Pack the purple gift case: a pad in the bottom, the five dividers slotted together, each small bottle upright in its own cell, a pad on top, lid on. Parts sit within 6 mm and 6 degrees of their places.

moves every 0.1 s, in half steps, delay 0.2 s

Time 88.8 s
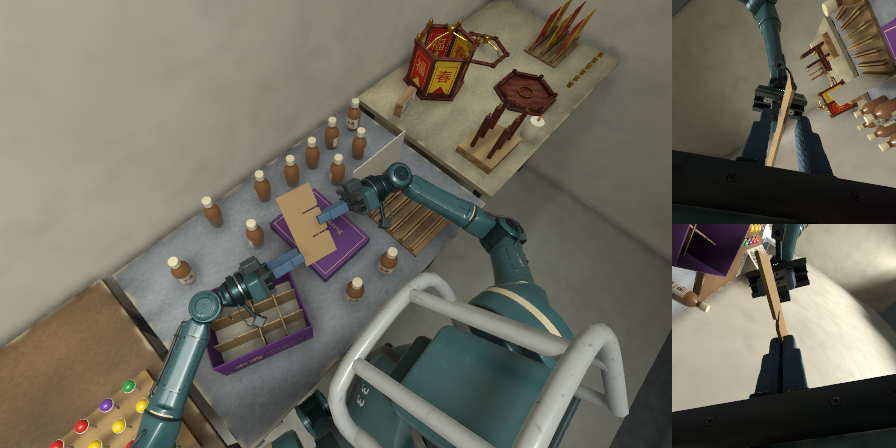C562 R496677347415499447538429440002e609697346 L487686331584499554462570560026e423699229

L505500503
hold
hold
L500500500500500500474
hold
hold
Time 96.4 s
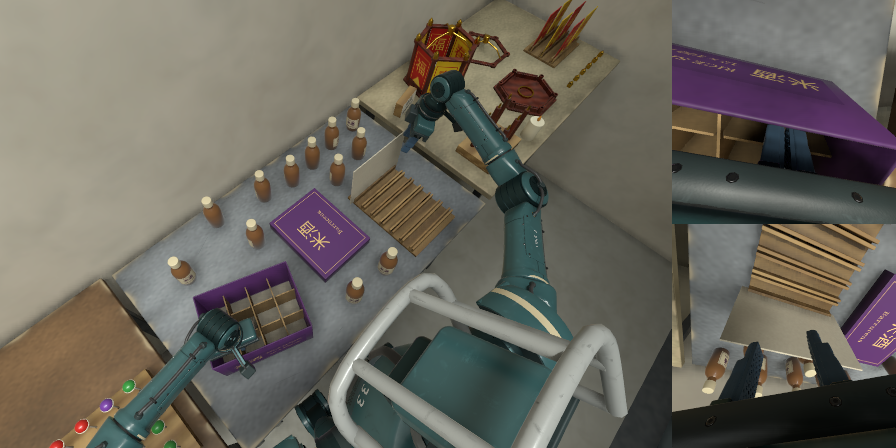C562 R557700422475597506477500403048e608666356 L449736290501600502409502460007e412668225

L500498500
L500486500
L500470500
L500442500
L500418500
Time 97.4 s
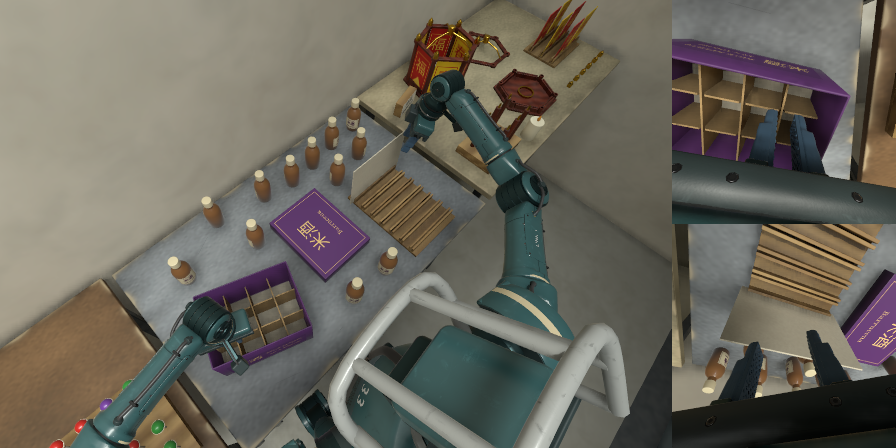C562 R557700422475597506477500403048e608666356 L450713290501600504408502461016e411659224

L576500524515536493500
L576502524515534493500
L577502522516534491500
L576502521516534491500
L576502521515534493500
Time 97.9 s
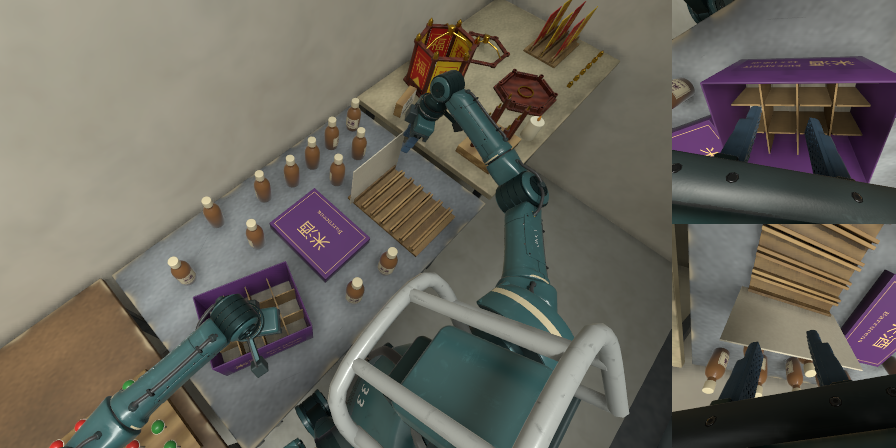C562 R557700422475597506477500403048e608666356 L471709296510598515401511493048e413660236

L577500522515534493500
L576500521516534491500e514506546
L576502521517534493500
L576502521517534493500
L577500519515534493500
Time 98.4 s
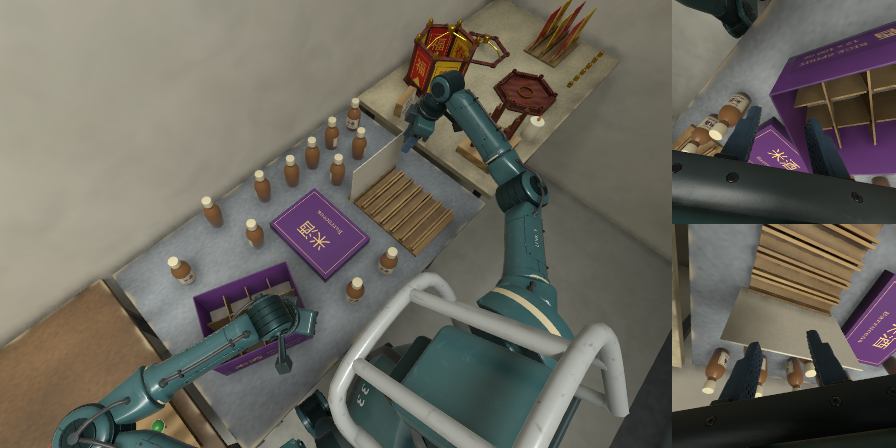C562 R557700422475597506477500403048e608666356 L492709301522594524405516527048e417663249

L576500521515534493500
L576500521515534493500
L577502519516534491500
L577500519516534491500
L577500519515534493500e535510548
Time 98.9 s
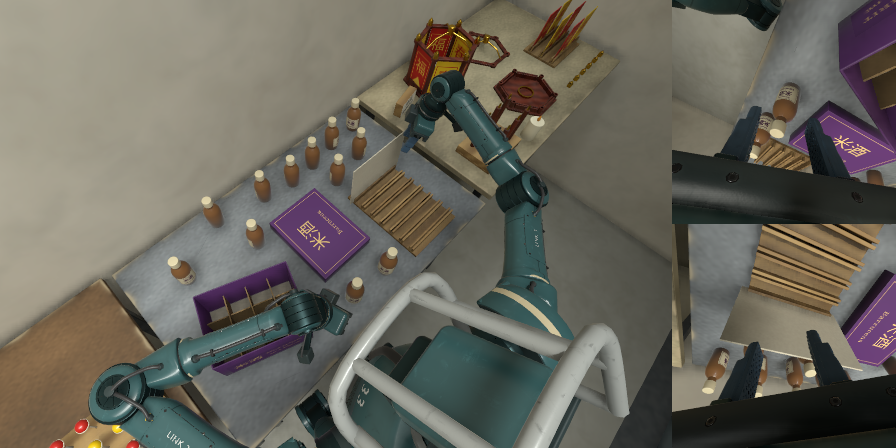C562 R557700422475597506477500403048e608666356 L512709307536589527419515557048e424667263

L575500518515534493500
L576500516517534493500
L576500516517534493500
L575500518515534493500
L575500518515534493500
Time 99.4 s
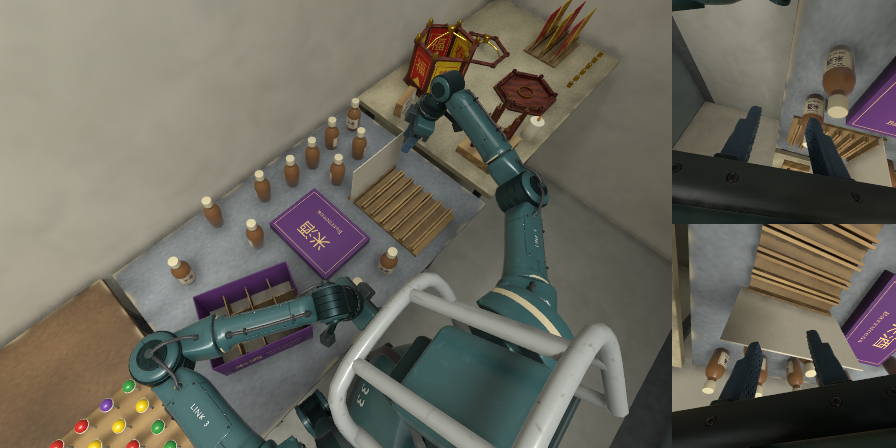C562 R557700422475597506477500403048e608666356 L531709311549583526440510580048e433670274

L572502516515532493500
L555502512512526494500
L538500509508518496500
L519498504504508498500
hold
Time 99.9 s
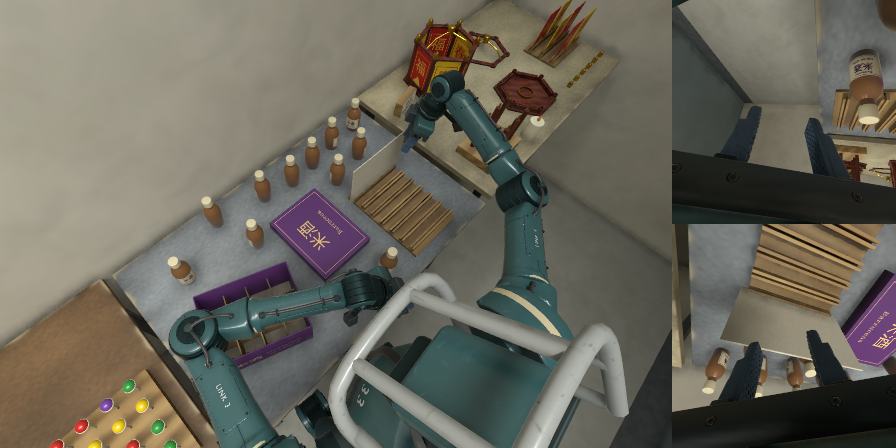C562 R557700422475597506477500403048e608666356 L551710315562576520468501595048e446674284

L500500500
hold
hold
B503496504
B507489511
B513481520
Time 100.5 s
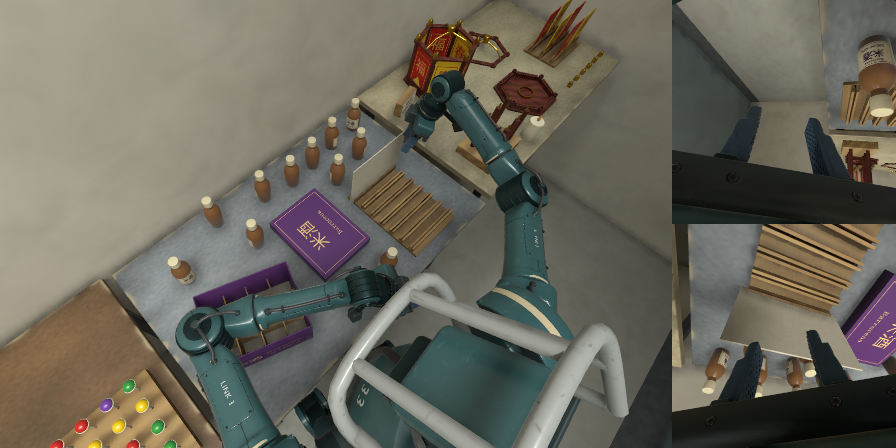C562 R557700422475597506477500403048e608666357 L553710316562576520470500595048e446675284

B518475526
B521471531
B523469533
B524468534
B523469533
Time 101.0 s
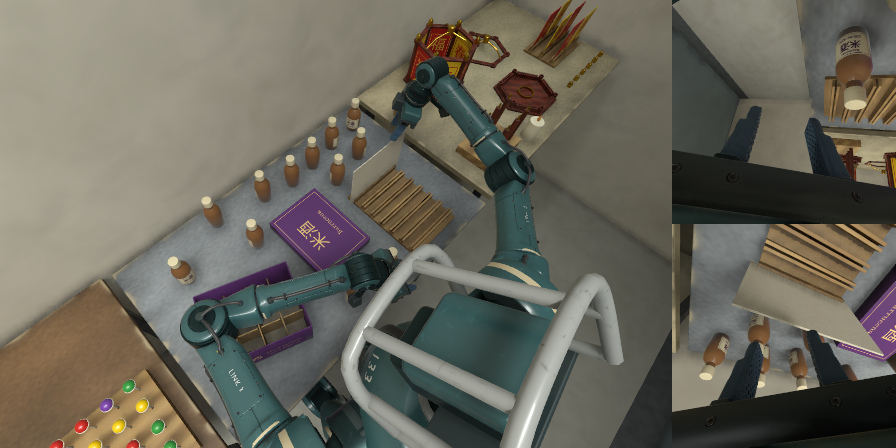C562 R548700435475597504485500401048e604666373 L551710328561576524463500593048e448675288

B520473530
B516478525
B512484518
B507491510
hold
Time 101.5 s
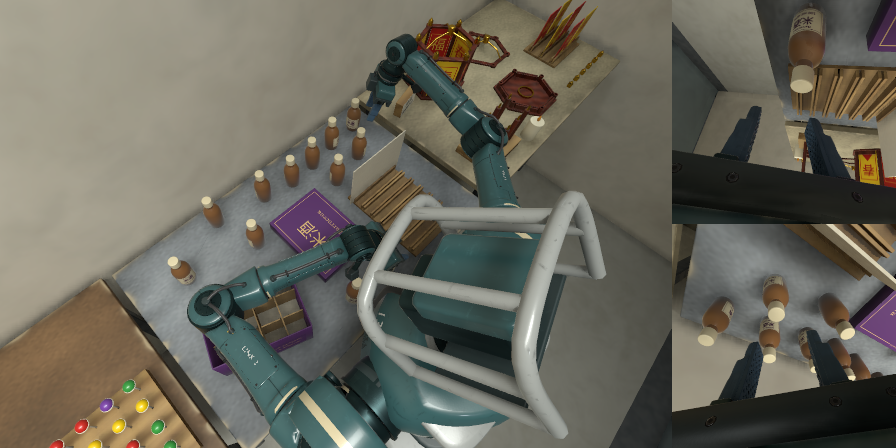C562 R532700452474597501496500400048e594666397 L548710346558576531452500588048e450675295

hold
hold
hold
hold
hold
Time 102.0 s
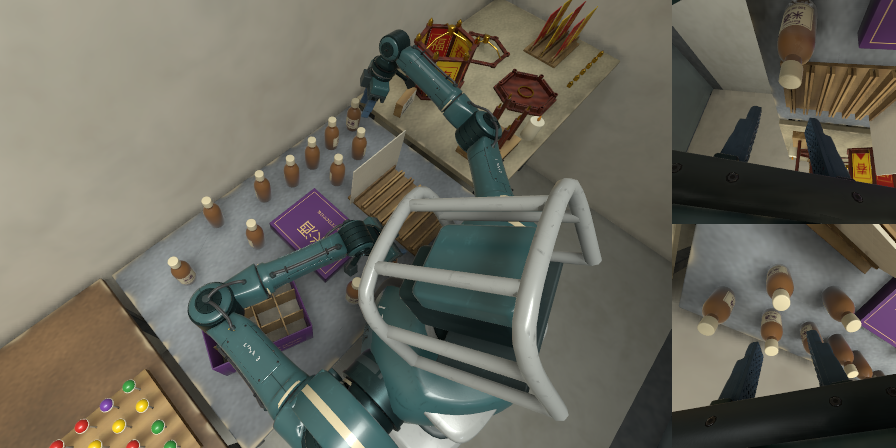C562 R529700454474597501498500400048e592666400 L547710349557576532451500587048e450675296

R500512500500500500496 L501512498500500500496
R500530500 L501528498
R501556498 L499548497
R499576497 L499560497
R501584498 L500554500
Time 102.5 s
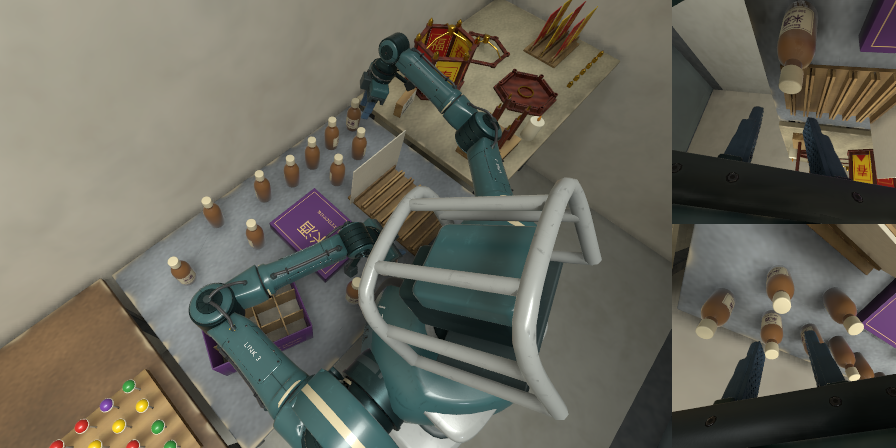C562 R529703454474597501498500400044e593667400 L547712349557576532451500587044e450676296

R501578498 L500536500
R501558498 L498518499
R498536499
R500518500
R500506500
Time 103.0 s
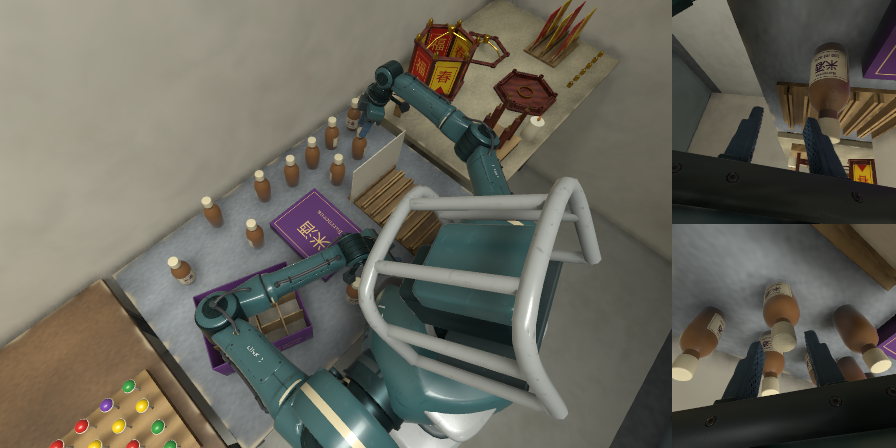C562 R529722454474597501498500400044e595675399 L547724349557576532451500587044e451683294

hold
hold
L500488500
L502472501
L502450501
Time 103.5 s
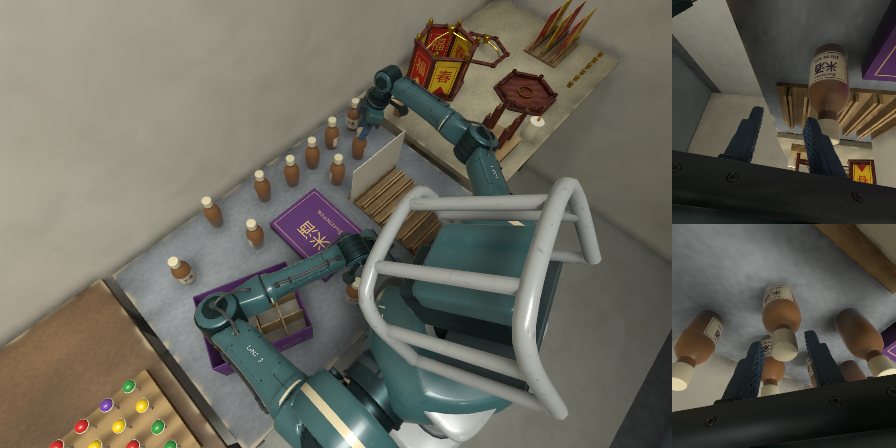C562 R529725454474597501498500400044e594676399 L547723349557576532450500587044e450682294

L500434500
L500442500
L500462500
L500482500
hold
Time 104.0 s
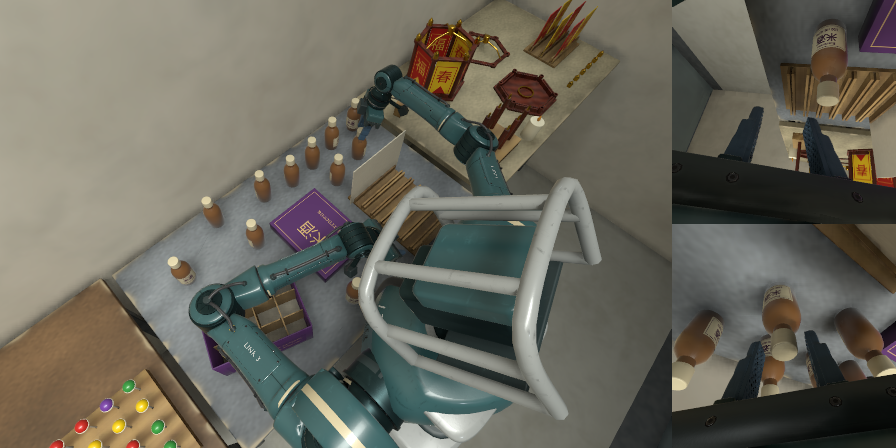C562 R529725454474597501498500400044e594676399 L547710348557576532451500587044e450676295

hold
hold
R500500500500500500460
R500500500500500500460
R500500500500500500460
hold
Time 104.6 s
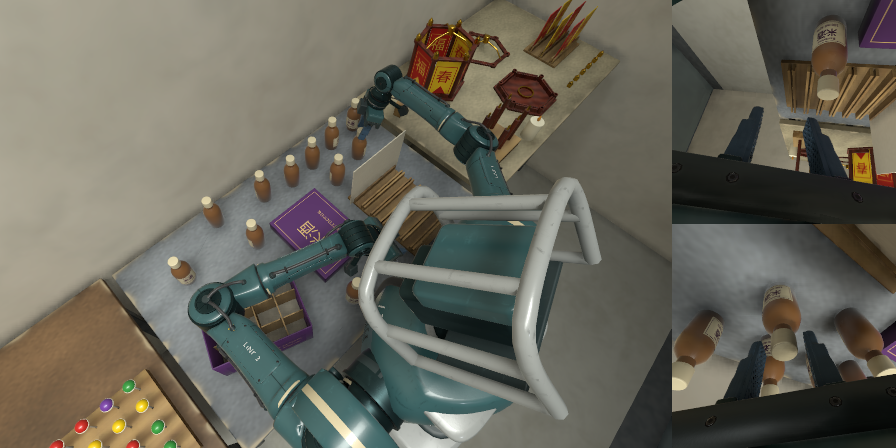C562 R529725454474597501498500400037e594676399 L547709348557576532451500587044e450675296

hold
hold
R500494500 L494500498500500500504
R500482500 L483498493499498502500
R500456500 L463494484498496503500
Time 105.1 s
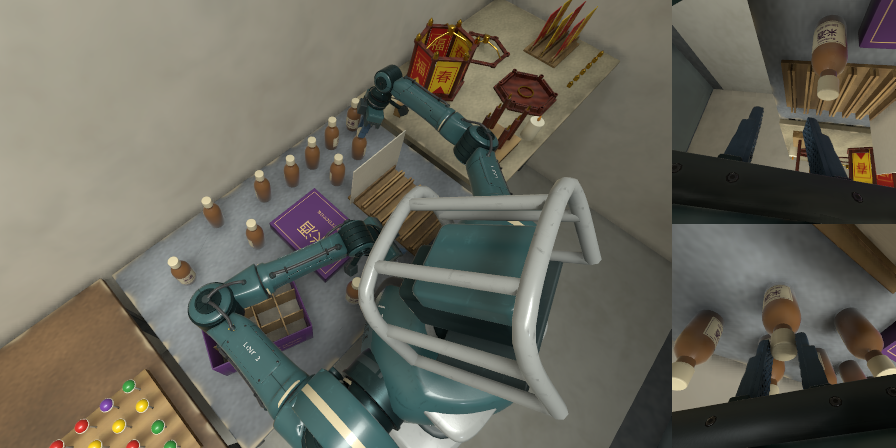C562 R529725454474597501498500400026e594676399 L547709348557576532451500587044e450675296

R500430500 L436490473497494505500e459480454
R496412492 L416486466494492505500e447474436
R490404476 L405484461493490507500e444476422
R485410455500502500500 L400486458493488507500e450474417
R477422435e513478502 L398486458493488507500
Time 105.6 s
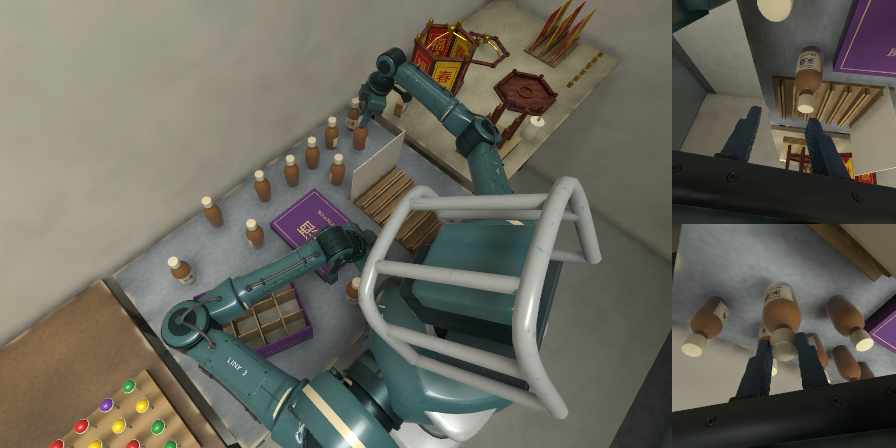C562 R528706452475597501498500400026e595670400 L529706341551579533445501583048e438670282

R471434422e514480500 L398486458493490507500
R469436418 L398484458492490509500
R469438418500502500500 L399486457490490508500
R468436417 L398484458490490508500
R467442414497502501500 L398486458493488507500
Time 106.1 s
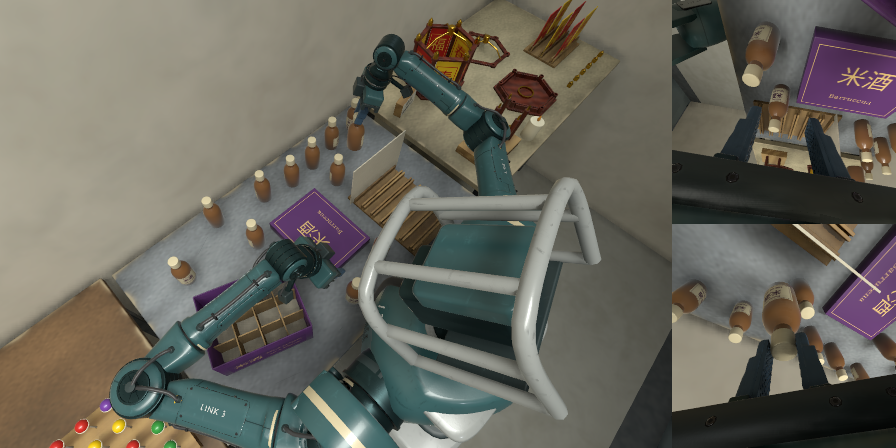C562 R522689434475597501497500400026e597665400 L504702331543584532437502578048e429665262

R467446411 L398486458493488507500
R464458407500502500500e481472504 L398486458492490509500
R464472404e481472504 L398484458492490509500
R463486402500502500500e472486502 L398484458493488507500
R462498401e464494502 L398484458493488507500
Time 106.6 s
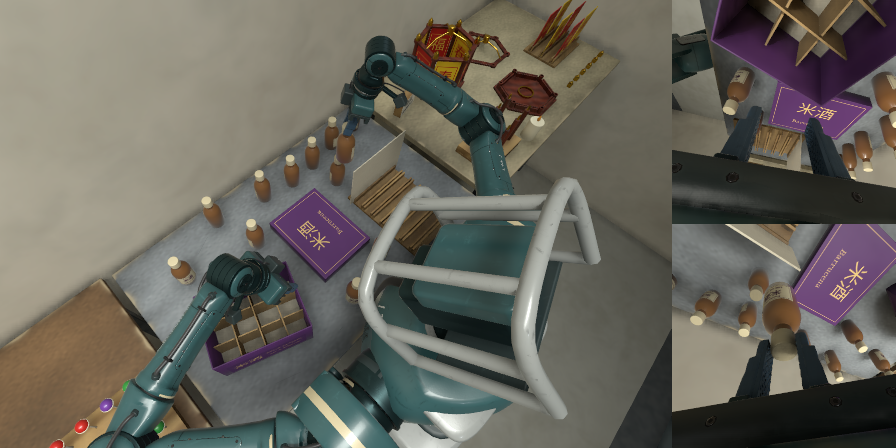C562 R512675407475597502494501400026e591659401 L473698319533590530429503570048e428661233

R462506401499502502500e466482500 L396486457492490509500e507490469
R463510399e462482498 L398486458490490508500e512492458
R465510400498502499500e451490497 L399486457493488507500
R463510399498502499500e440496495 L399484457493488507500
R463512399500502500500e435496492 L398484458492488509500
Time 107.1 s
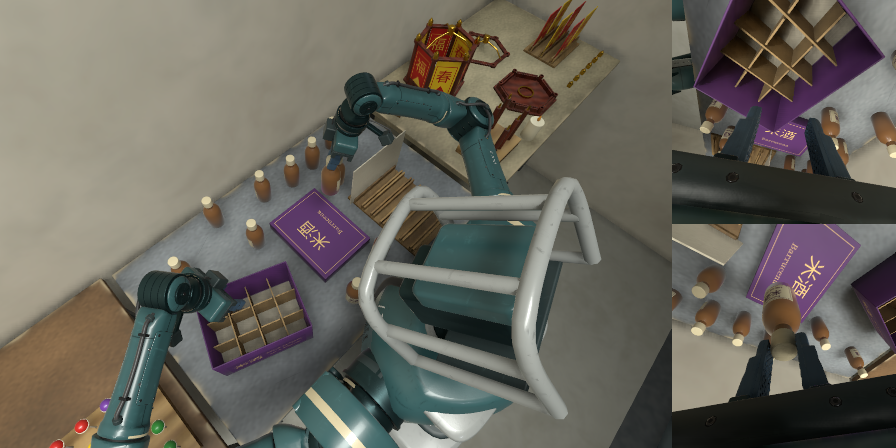C562 R502677380475597502492500400026e580656401 L445694307524593526421503562048e431658219

R463512402e431492487 L398484458492488509500
R463510402500502500500 L399484457492488509500
R463512399 L399484457492490509500
R463510399499502502500 L398484458492490509500
R465512400 L398486458492488509500e498488506
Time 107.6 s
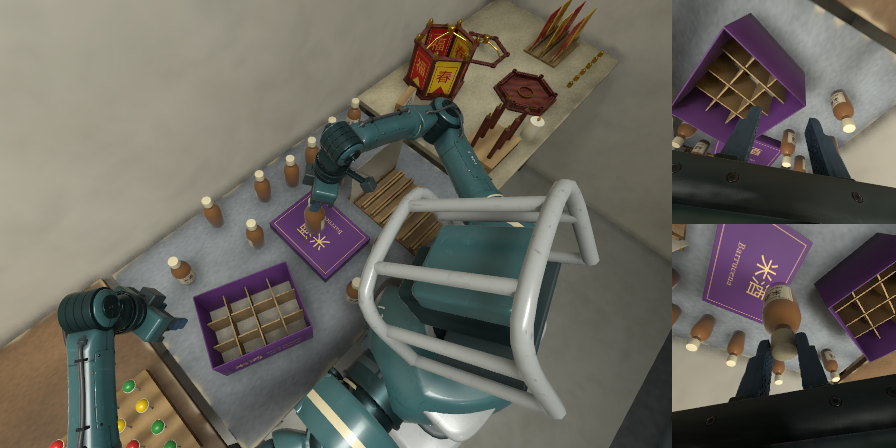C562 R493680356475597502490500400026e565654398 L420690297516596522416501554048e432657215

R463512402500502500500 L402486459493488507500
R463512399500502500500 L409486463493490507500
R464510404 L427490472493492507500
R468510412499502502500 L452492481
R476506430 L472496491499498504500
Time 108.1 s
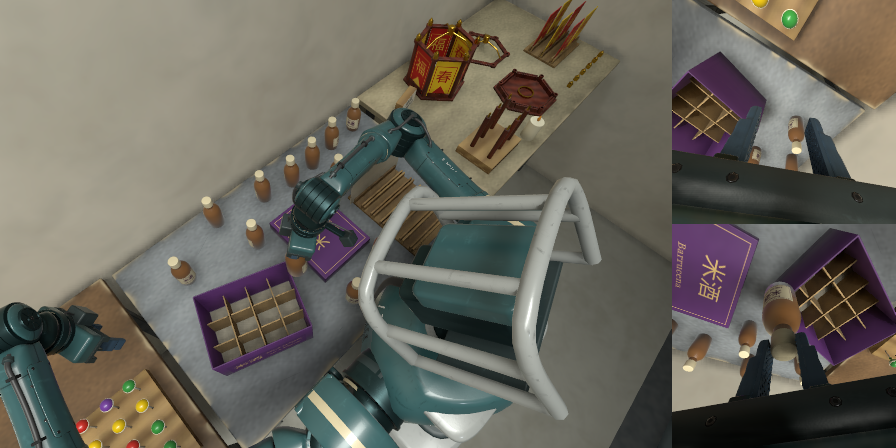C562 R483684329475597503489500401026e542652387 L394686286508598517411500545048e431655218

R483504454 L490498498
R492502477
R497500491
hold
hold
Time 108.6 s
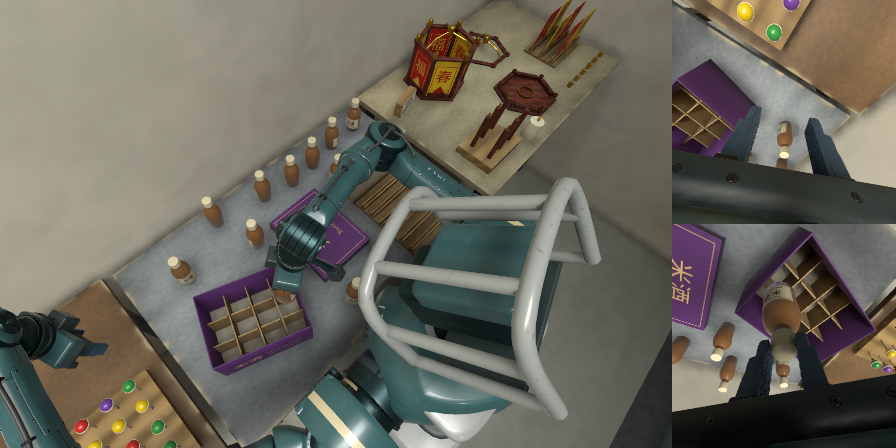C562 R478686315475597502488499401026e530651376 L389685284506599516410498544048e431655220

hold
R500510500
R500526500
R500552500
R502570501
R502572501
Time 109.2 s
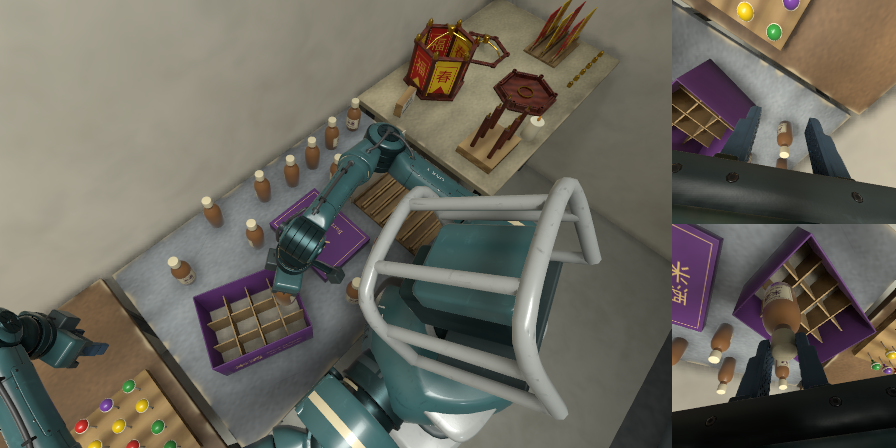C562 R477689315475597502488499401026e530652376 L389685284506599516410498544048e431655220

R500566500
R501568498
R501574498
R502574501e504532501
R502564501
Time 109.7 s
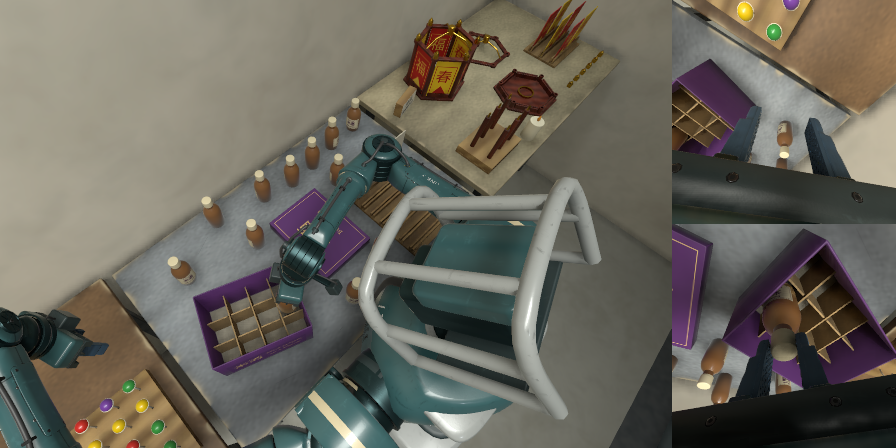C562 R477708315475597502488499401026e531663377 L389685284506599516410498544048e431655220

R500546500
R500528500
R500512500
hold
hold
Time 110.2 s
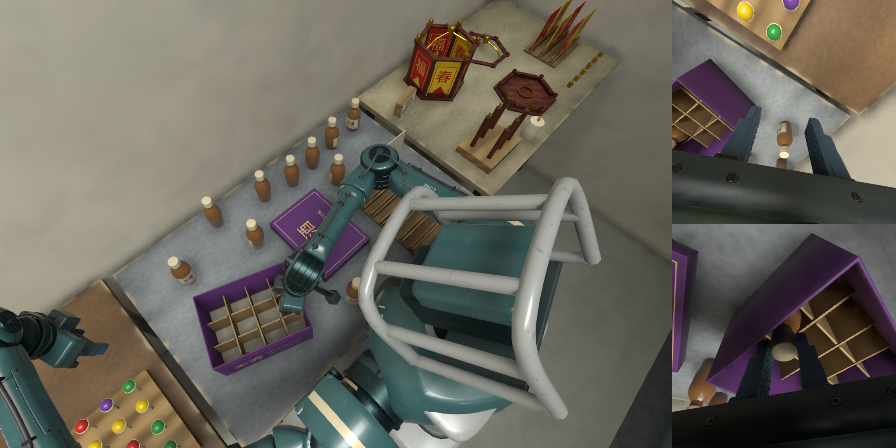C562 R477723315475597502488499401026e532670377 L389685284506599516410498544048e431655220

hold
R500498500501500498514
R500498500501500498507
R500500500500500500500
hold
R500494500 L505502503
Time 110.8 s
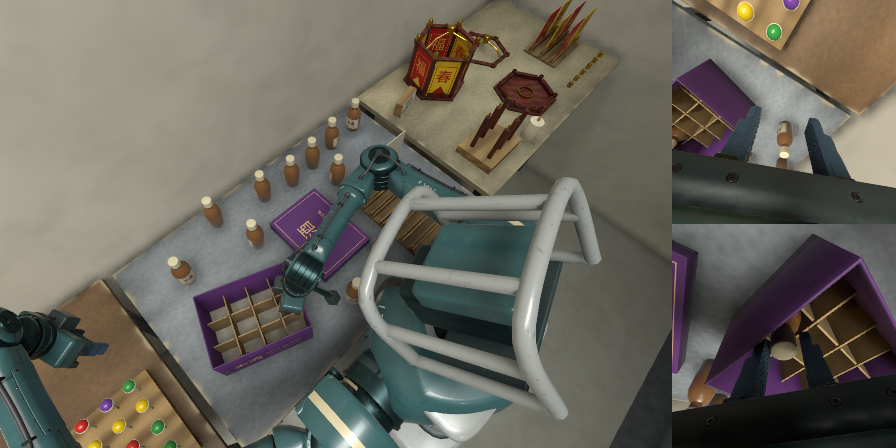C562 R477723315476597503488500401034e531670377 L389685284506599516410498544048e431655220

R500482500 L516504509
R500460500 L538506519501504498500
R500434500 L563508532502508497500
R515426513498500499515 L581512541503510495500
R540438540499502497500 L593514548503510495500e503504492
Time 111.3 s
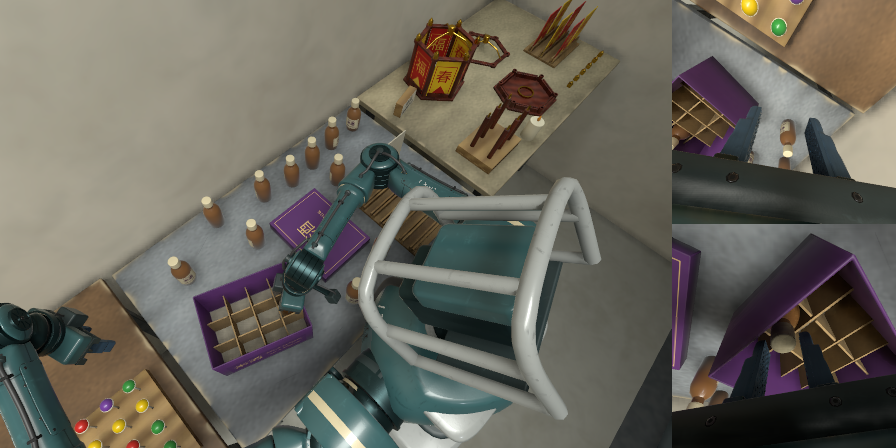C562 R477719315475597502488499401033e531668377 L393686286506598516411498545048e431655219

R560454564499502494500 L598514551505510496500e501500498
R569468572500502493500 L600516552506512495500e497504508
R572476575500502493500 L600516549505512493500e495504514
R573476577499502494500 L600514549505512493500
R575476578499502494500 L600514552506512495500
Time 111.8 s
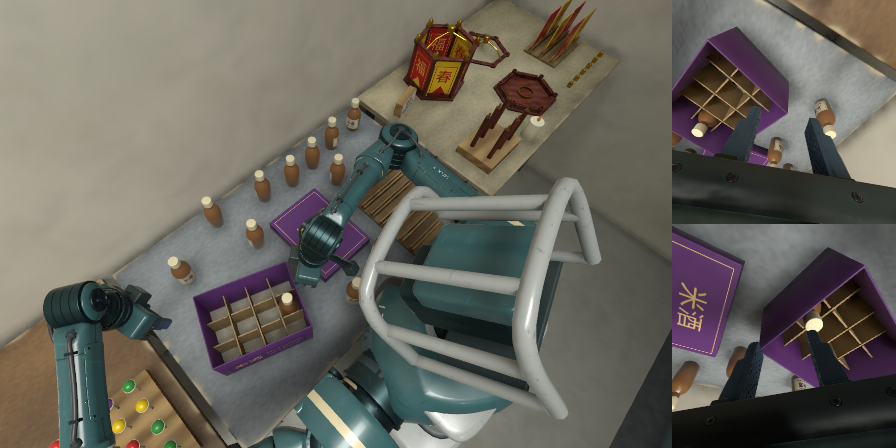C562 R489704327478598502487499401048e542661387 L418690299511597519415499553048e431656219

R576476577498502492500 L600516552506512495500
R576476577498502492500 L598516551503510495500
R576478577500502493500e611484523 L598516551503510495500
R575478578500502493500 L598514551506512495500
R573476577500502493500 L598514548506512495500e491502562
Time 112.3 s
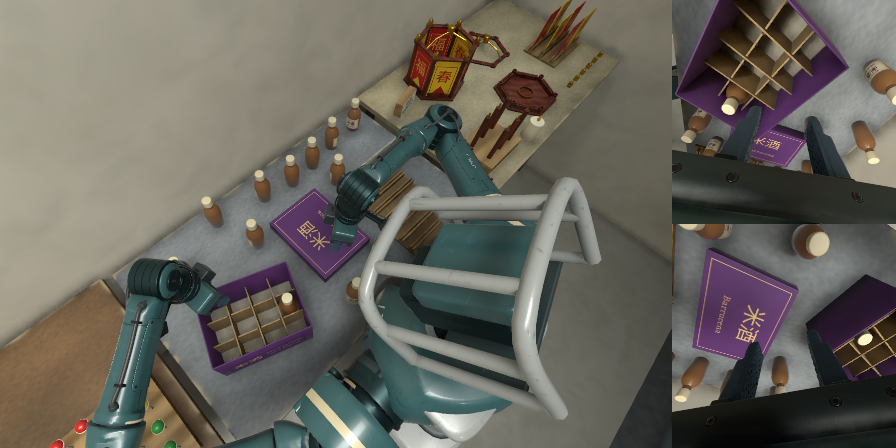C562 R511697349484599501484499401048e575658400 L448694314519596521422501563048e428658231

R574476576500502493500 L600514549506512495500e494500571
R574476576500502493500 L598516551506512495500e498502577
R575476578498502492500 L598516551503510495500
R575476578498502492500 L600514549505510496500
R574476576500502493500 L600514549506512495500
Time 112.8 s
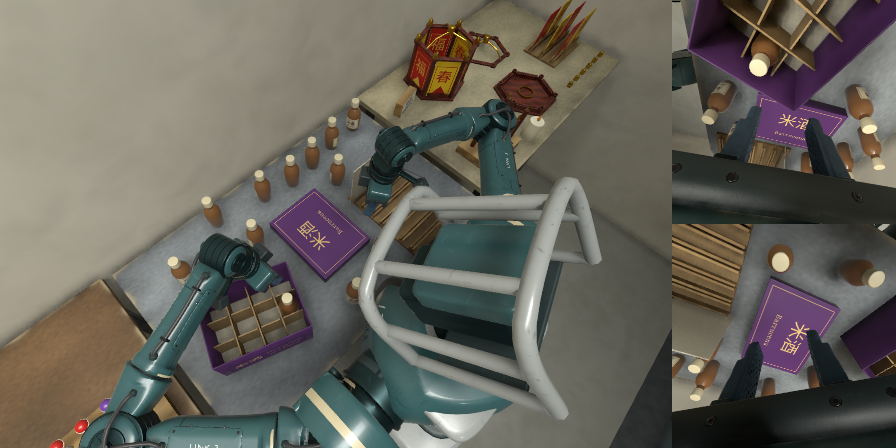C562 R531690370489599501483499401048e605657399 L475699327526594523430502571048e427659251

R574476576500502493500 L598514548506512495500
R573476577500502493500 L598516551506512495500
R573476577499502494500 L598516551505510496500e536506593
R571478573499502494500 L598514548503510495500e542502590
R565478567502502494500e538496477 L597514550506512495500
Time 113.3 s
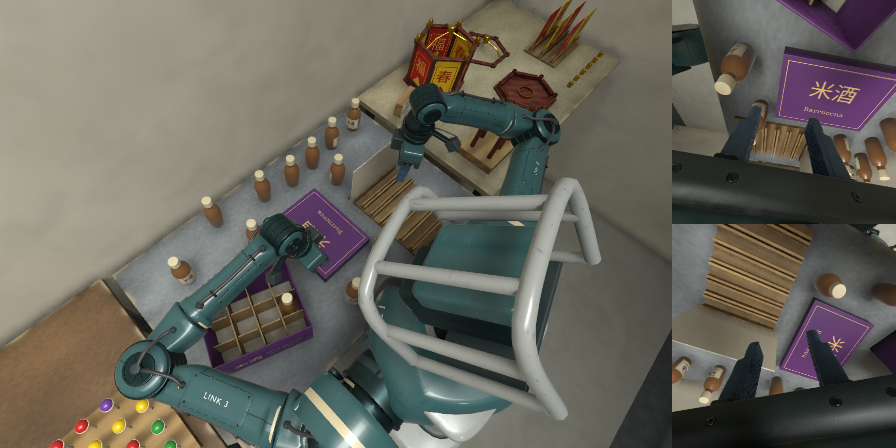C562 R551683390495600500481499402048e625657391 L502703341532592524438501578048e434662276

R553482554502502494500 L598514551506512495500
R534488536 L598514551506510495500
R518496520 L595516549505510496500
L586512545505510496500
R502498501 L570510536505508496500
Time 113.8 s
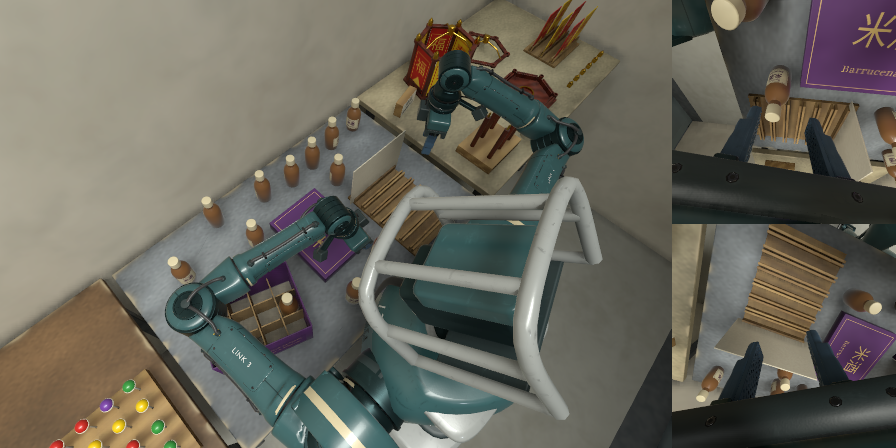C562 R565679404499600500480500402048e632656387 L529707354539589524446501584048e450665298

L547508523502506497500
L524504514
L508500506
hold
hold
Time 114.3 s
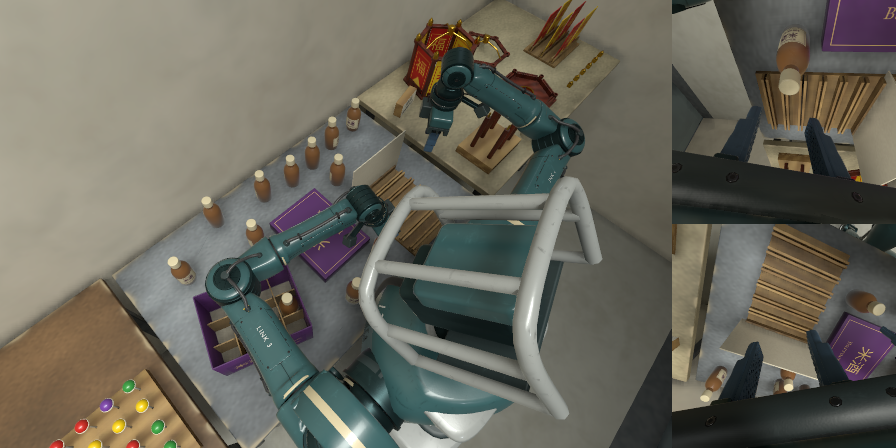C562 R566679405499600501480500402048e632656387 L543709361542588523451501587048e458667305

hold
L500514500502500501496
L500532500
L500552500501500498500
L497564501
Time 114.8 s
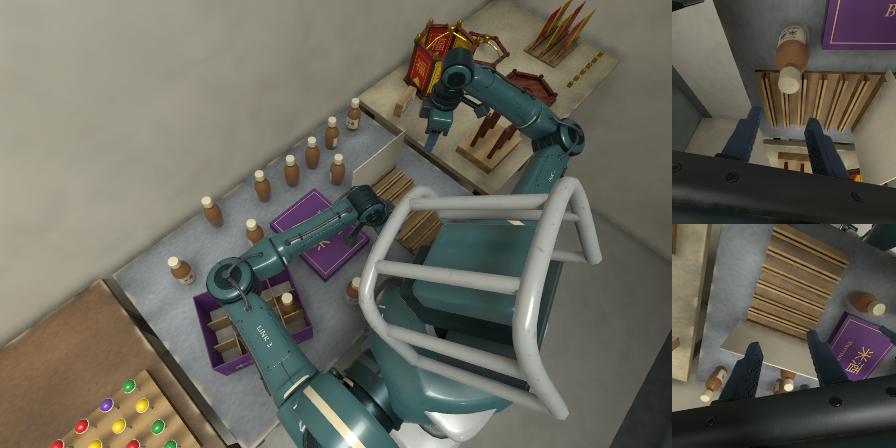C562 R566679405499600501480500402048e632656387 L543711361542588524451500587044e459668305

L498556499
L500540500
L500520500
hold
L500500500
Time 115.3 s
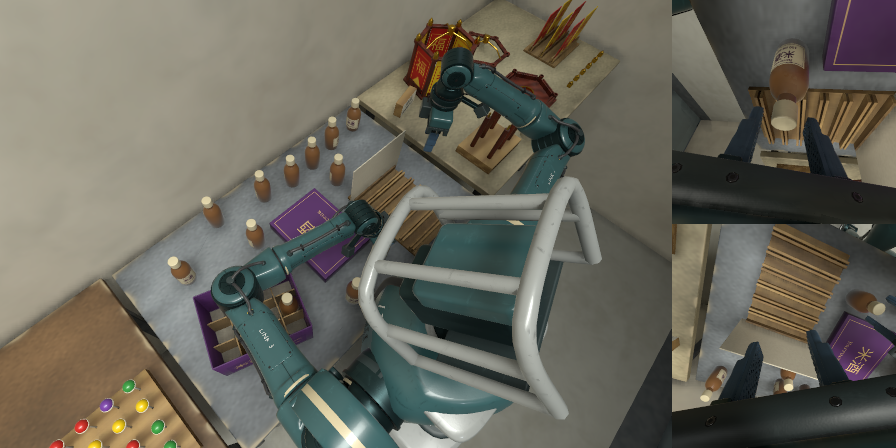C562 R566679405499600501480500402048e632656387 L543724361542587524451500587044e459676304

hold
L500500500500500500460
L500500500500500500460
L500500500500500500460
L500500500500500500466
hold
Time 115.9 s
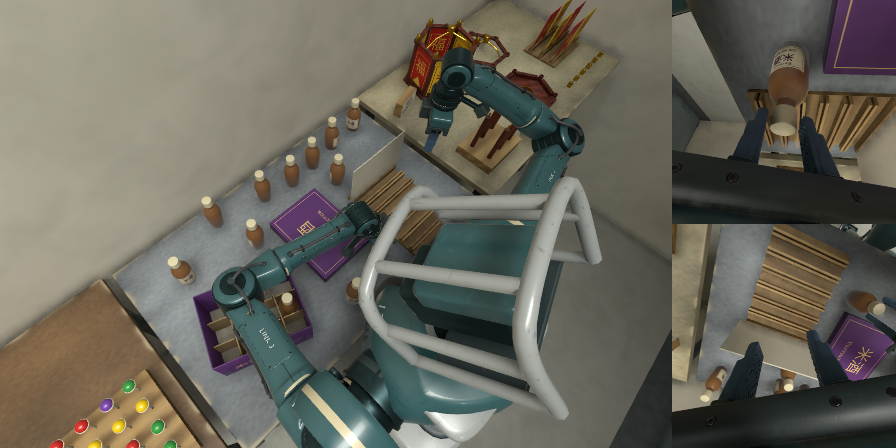C562 R566679405499600501480500402048e632656387 L543724361542587524451500587029e459676304

hold
L500498500
L500488500
L500472500e497474505
L502444501e497460508
R500500500 L499420497e493460503
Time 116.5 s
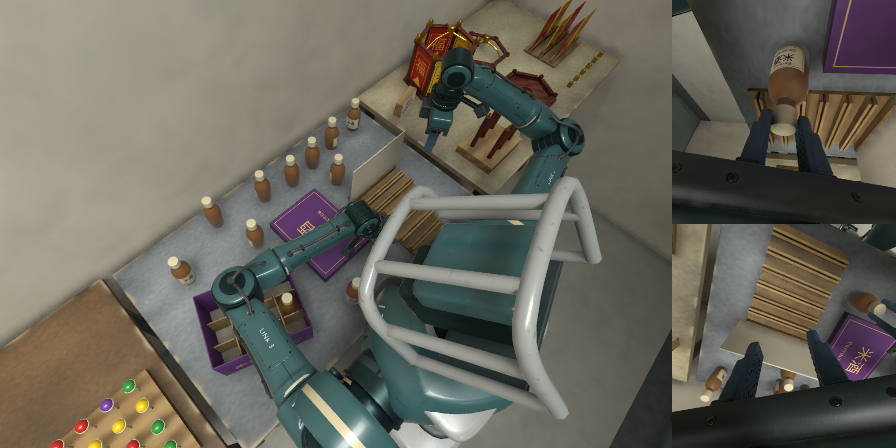C562 R566679405499600501480500402048e632656387 L543723361542587524451500587026e459675304

L484412484500506500500e481458492
L463418469500510500500
L440438453500516500500
L427458440500522500500
L420468433500526500500
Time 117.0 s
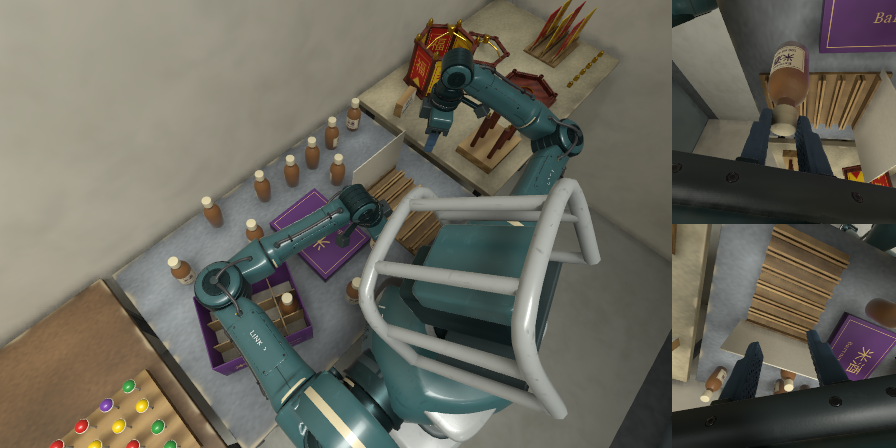C562 R566679405499600501480500402048e631657387 L538702356543587522455500589026e454664302

L420468433500526500500
L420470433500524500500
L420470433500524500500
L417470433498526499500
L417470433498526499500e465492420
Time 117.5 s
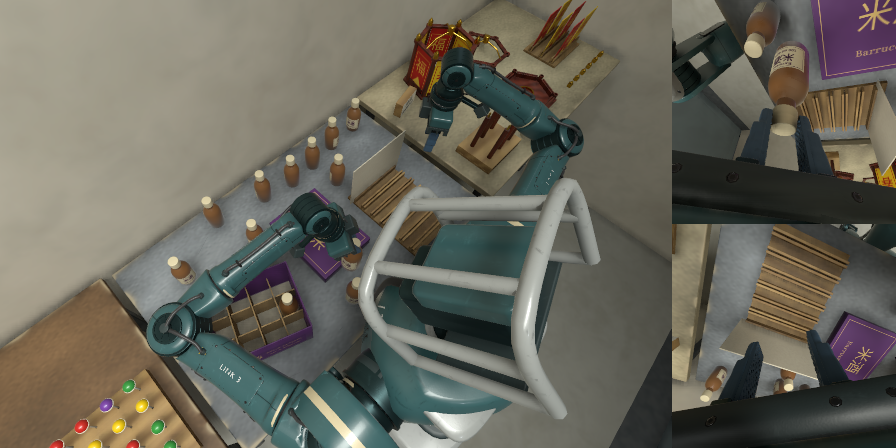C562 R566679405499600501480500402048e631657387 L514693337547588512478498598026e436664280

L419470431500524500500
L419470431500524500500
L419474431500526500500
L416478432500526500500
L414486431499526502500
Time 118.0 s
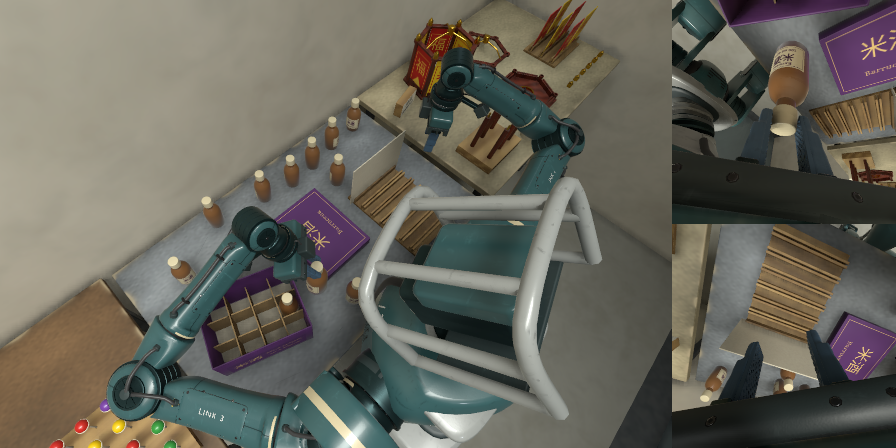C562 R566679405499600501480500402048e632656387 L494685321548588502499498600026e429662262

L414494431497526501500
L414500431498524499500e499498424
L415506429498524499500e502498423
L420510433500524500500e505488426
L431510442500522500500e507488444
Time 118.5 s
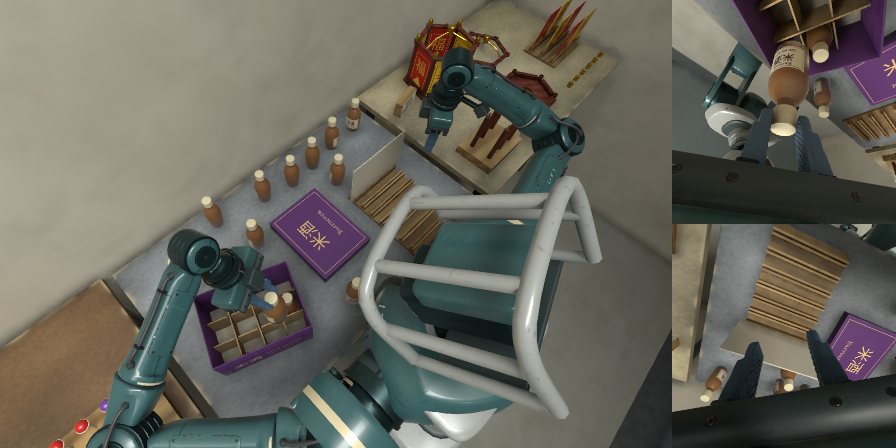C562 R566679405499600501480500402048e632656386 L469683300546588491524498597026e427663238

L448506459500514500500e506486456
L468506476497508501500e504486473
L484502489e501488491
L495500497500502500500
hold
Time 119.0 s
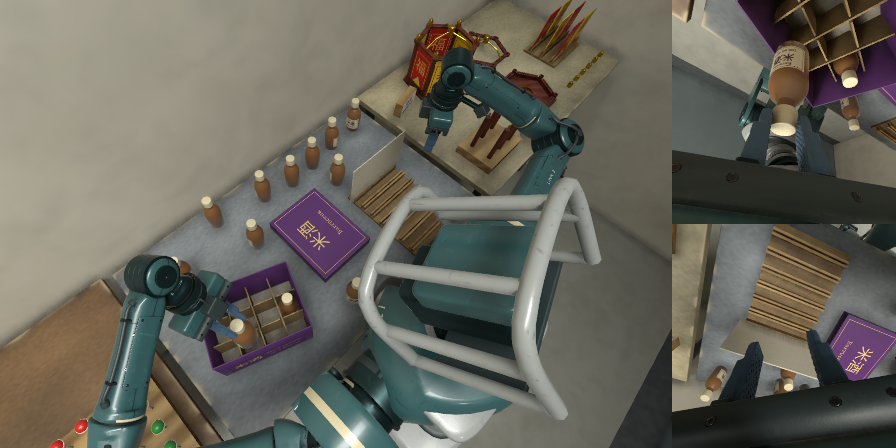C562 R566679405499600501480500402048e632656387 L457685291544589485536498593026e428660228

hold
L500510500
L500526500
L500552500
L500570500
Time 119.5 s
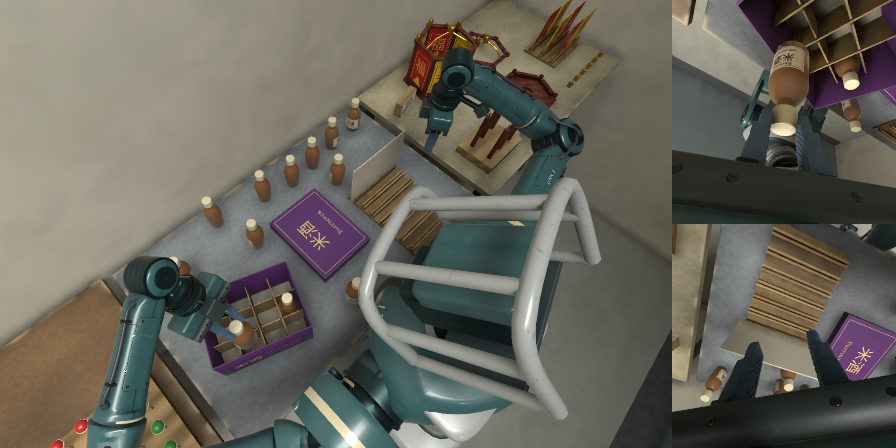C562 R566679405499600501480500402048e632656387 L457687291544589485536498593026e429660227

L500572500
L500566500
L500568500
L500574500e503518495
L500574500e503516499
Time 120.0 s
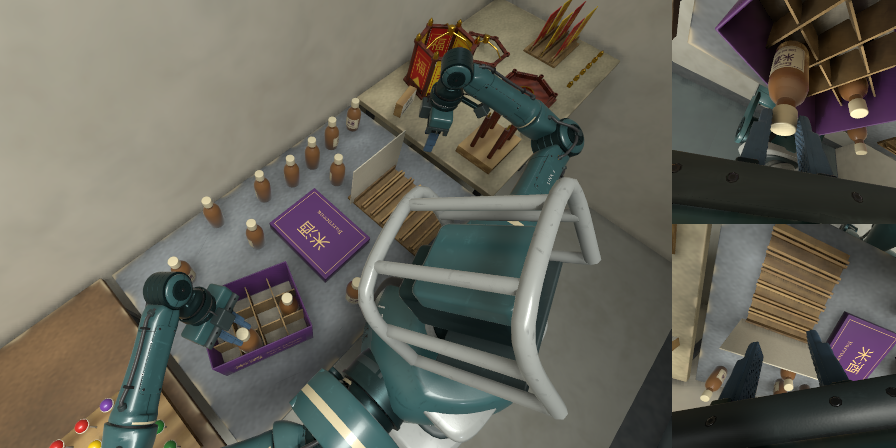C562 R566679405499600501480500402048e631656387 L457705291544589485536498593026e429666225

L500564500
L500546500
L500528500
L500512500
L500502500
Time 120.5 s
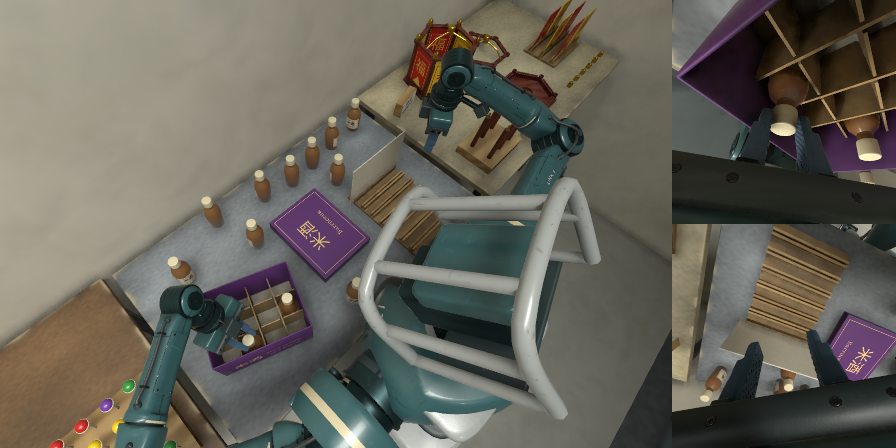C562 R566679405499600501480500402048e632656387 L457722291544589485536498593026e430671224

hold
hold
L500500500500500500515
L500500500500500500507
hold
hold
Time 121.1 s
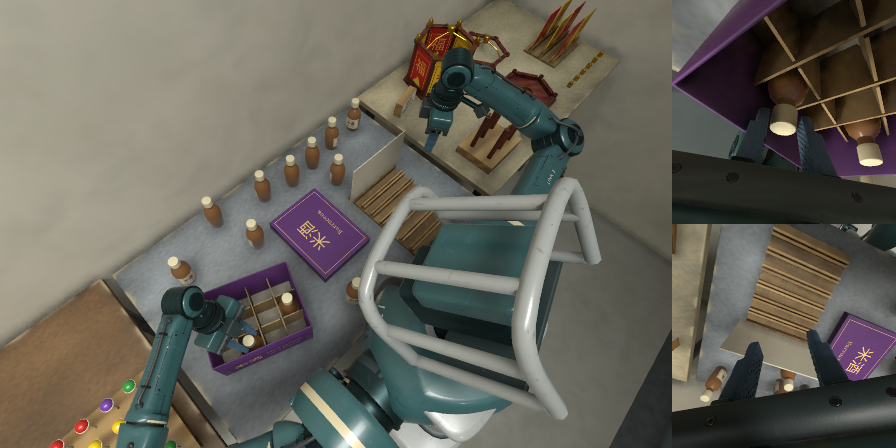C562 R566679405499600501480500402048e632656387 L457723291544589485536498593040e430671224

hold
hold
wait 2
R492502502 L500492500
R481506504 L500480500
R461514507501502503500 L502456501
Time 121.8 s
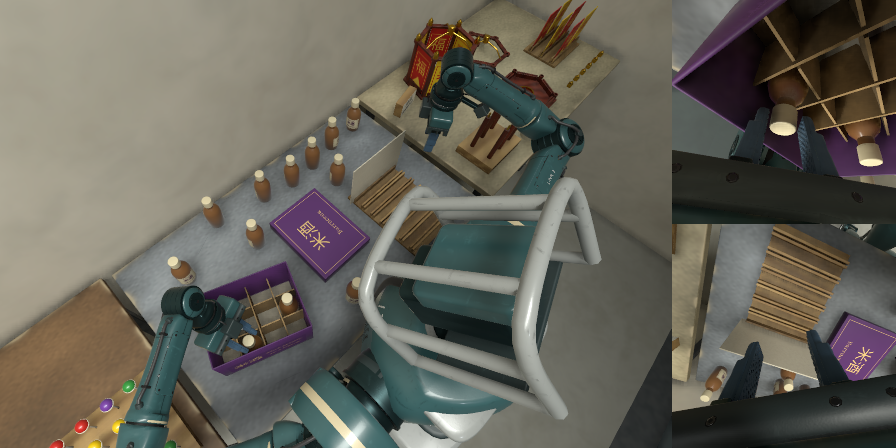C562 R566679405499600501480500402048e631656387 L457723291544589485536498593033e430671224

R436522514501502506500 L502428501
R415530517501502506500 L523428513499494502515
R403534520502502508500 L558456535498484506500
R398536521502502508500e428504530 L587484550499476509500e489496551
R396534523502502508500 L598498556500474510500e490498564
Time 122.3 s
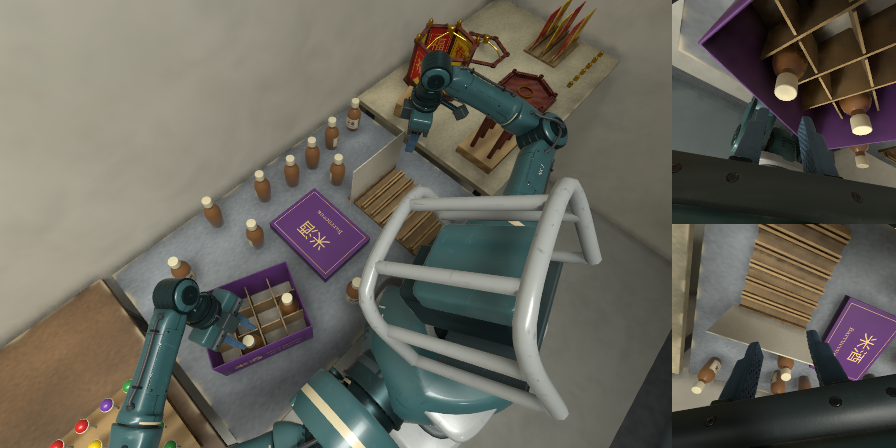C562 R553683408496600501479500402048e622657392 L459710292543589486534498594037e430668225

R393532521503502509500 L599502557502472511500e492502575
R396536520503502509500 L599504557503472509500e497504588
R396536520503504509500 L599504557502472508500e502502599
R395534522503504509500 L598504556500472510500
R395534522503502509500 L597502557502472511500
